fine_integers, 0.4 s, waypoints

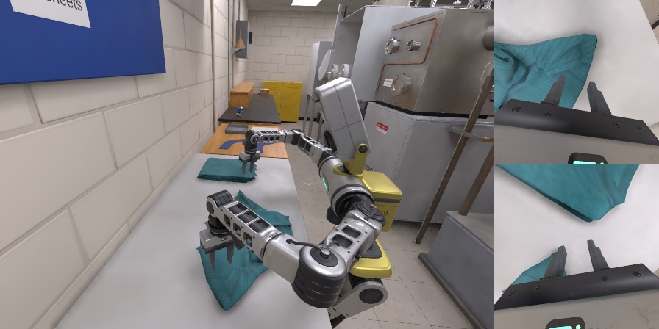R 444 -356 958, 10 -10 -99, -72 -69 0, 41. L 445 283 954, 0 0 -100, 81 59 0, 44. Base. Camera 326 774 1501, 10 -91 -41, -99 -12 4
44413,-35648,95794,28305,-12140,2024,4079,44550,28337,95365,-14229,-27971,-15,4351,0,0,0

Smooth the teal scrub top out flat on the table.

44435,-35649,95778,28303,-12142,2022,4079,44555,28334,95366,-14232,-27972,-15,4351,1091,-8,-429
